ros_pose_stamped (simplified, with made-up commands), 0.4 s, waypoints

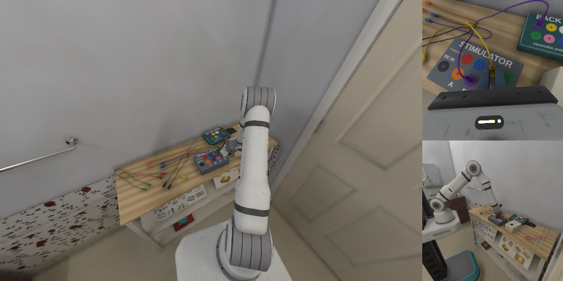R 607 -113 79, 55 45 -70, 63 -77 0, 11. Base. Head -18 43. Camera 1 124 793, 69 -23 -68, -31 -95 0
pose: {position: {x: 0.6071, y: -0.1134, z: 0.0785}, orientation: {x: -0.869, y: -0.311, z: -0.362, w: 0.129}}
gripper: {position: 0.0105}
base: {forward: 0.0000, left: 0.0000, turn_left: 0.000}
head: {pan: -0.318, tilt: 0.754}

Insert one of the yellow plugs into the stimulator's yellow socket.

pose: {position: {x: 0.6074, y: -0.1125, z: 0.0647}, orientation: {x: -0.871, y: -0.311, z: -0.359, w: 0.128}}
gripper: {position: 0.0004}
